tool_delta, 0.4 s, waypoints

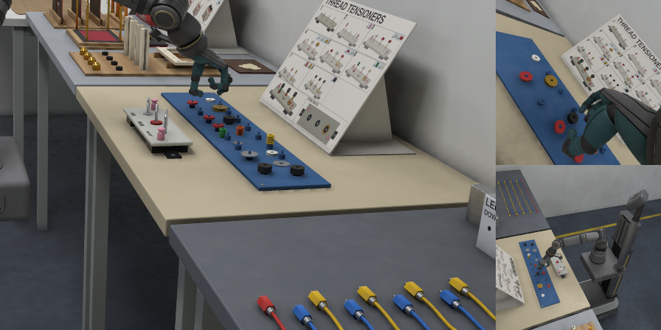R -45 405 1680, 3 100 2, 85 -3 53, 20, tips 13 16 91, 14 62 92, 6 36 62. Base. Camera 470, 3 31 95, 100 -8 0

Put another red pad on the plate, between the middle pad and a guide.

R500501549499500489501t500500500i500499500m500501500 B500500500
